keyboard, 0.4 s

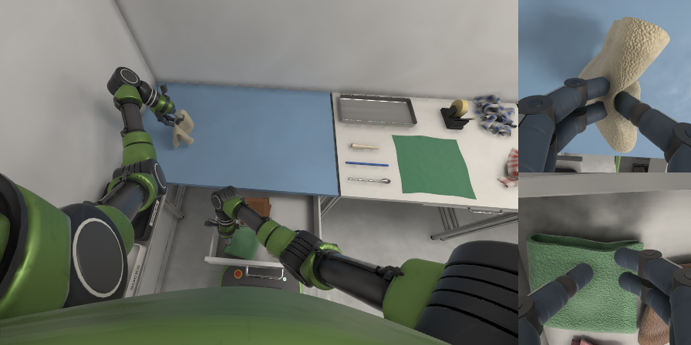R -117 960 203, 0 100 0, 3 0 100, 19, tips 0 -18 145, 12 17 147, -12 19 146. L -344 723 595, 2 98 17, 100 0 -9, 1, tips 0 15 144, 12 -4 146, -12 -3 145. Base. Head 6 63. Camera 1692, 0 89 45, 100 0 0

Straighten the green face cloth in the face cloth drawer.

R> z25 thumb 0 -13 0 index 0 13 0 middle 0 11 0 L> x1
